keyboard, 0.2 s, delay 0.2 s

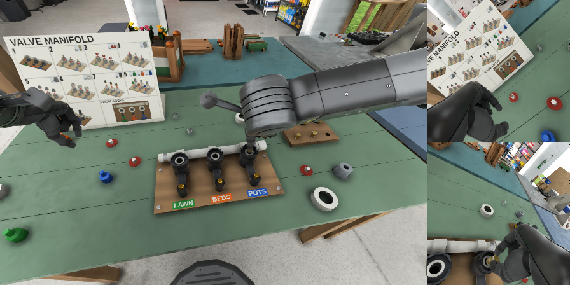R 108 340 300, 2 100 1, 40 -2 92, 2, tips 16 34 124, 17 58 125, 6 45 63, -10 43 56, -22 42 50. L -351 316 290, 0 100 0, 10 0 -100, 11, tips 15 -28 124, 15 -65 125, 6 -44 75, -10 -40 66, -21 -39 60. Base. Head -6 41. Camera 440, 1 75 66, 100 -1 0

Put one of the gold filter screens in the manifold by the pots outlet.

R> f7 x2
